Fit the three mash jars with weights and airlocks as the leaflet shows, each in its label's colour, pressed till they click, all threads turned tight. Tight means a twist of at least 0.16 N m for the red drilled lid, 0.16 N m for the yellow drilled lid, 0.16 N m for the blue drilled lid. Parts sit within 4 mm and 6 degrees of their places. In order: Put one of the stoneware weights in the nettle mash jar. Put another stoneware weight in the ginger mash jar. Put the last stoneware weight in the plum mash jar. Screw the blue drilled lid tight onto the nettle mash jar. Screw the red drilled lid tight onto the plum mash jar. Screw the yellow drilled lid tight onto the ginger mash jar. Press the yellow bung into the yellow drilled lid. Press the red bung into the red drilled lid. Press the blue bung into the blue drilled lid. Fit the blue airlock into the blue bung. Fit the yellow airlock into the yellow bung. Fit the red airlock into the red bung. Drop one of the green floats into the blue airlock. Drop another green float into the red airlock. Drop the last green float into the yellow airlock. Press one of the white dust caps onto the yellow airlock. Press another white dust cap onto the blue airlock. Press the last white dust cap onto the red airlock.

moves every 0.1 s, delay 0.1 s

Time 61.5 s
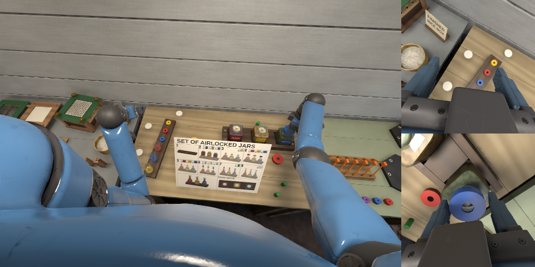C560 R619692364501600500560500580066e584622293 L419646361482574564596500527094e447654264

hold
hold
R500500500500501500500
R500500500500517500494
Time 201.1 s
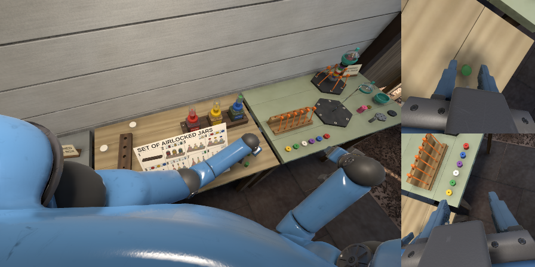C560 R629646308546574548571501429068e559654236 L570707344533590528563500423038e486642282

hold
hold
L500500499
hold
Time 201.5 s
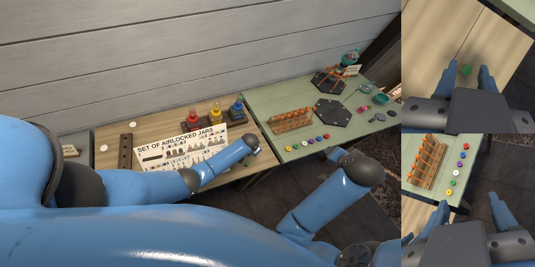C560 R629646308547574548571501429068e559654236 L570707344533590528563500423038e486642283

hold
hold
L499505499
L498511498500499499500
L499515498
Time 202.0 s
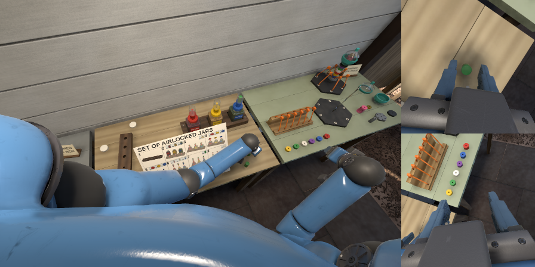C560 R629646308547574548571501429068e559654236 L570708344533590528563500423038e486642282

L500514499500500500500
L500510500
L499507500
hold
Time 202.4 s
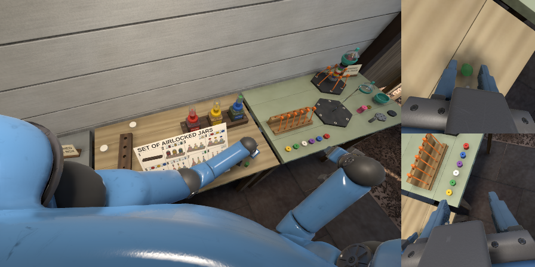C560 R629646308547574548571501429068e559654236 L570714344534590528564500423038e486642283

L500500500
hold
hold
L500500500500500500478
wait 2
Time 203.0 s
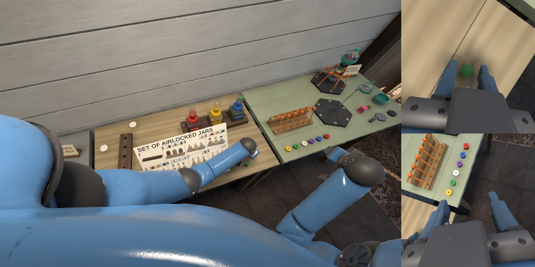C560 R629646308547574548571501429068e559654236 L570715344534590528564500423038e487642283

hold
hold
hold
L500499500
L500497500500500500495
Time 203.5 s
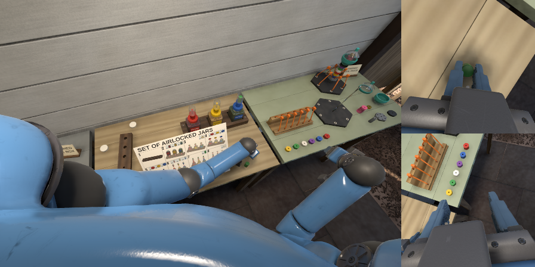C560 R629646308547574548571501429068e559654236 L570715344534590528564500423020e487642283

L500494500
L500490500
L498480501
L495468502500499500500
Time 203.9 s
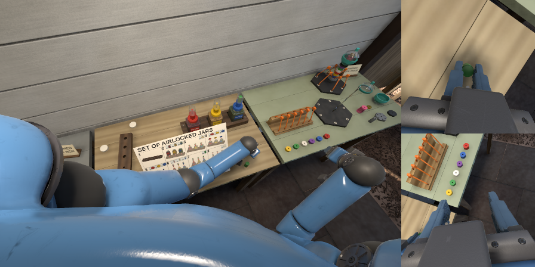C560 R629646308547574548571501429068e559654236 L570711344534590528564500423020e486642282

L489459506500498500500
L482452511500496500500
L475451515499495501500
L470452518499494501500
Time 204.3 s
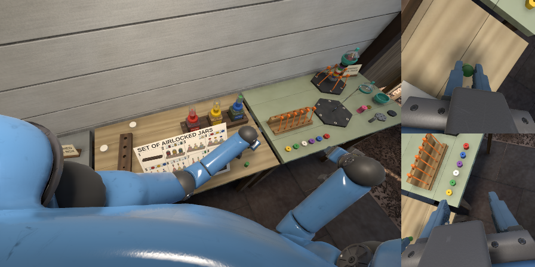C560 R629646308546574548571501429068e559654236 L563692347533590529567500426020e482644281

L467455520500493501500
L464458522500493501500
L460462524500493500500
L457466525500492500500
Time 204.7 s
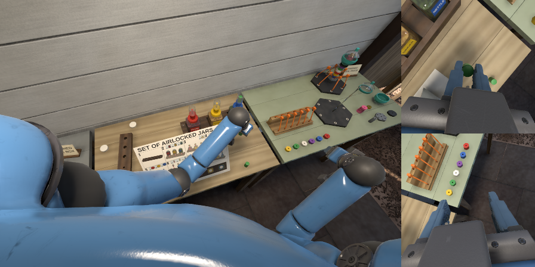C560 R629646308546574548571501429068e559654236 L548672356529590532574500433020e478645284

L454470526500491501500
L452474526500491501500
L450479525500491500500
L448483525500490500500
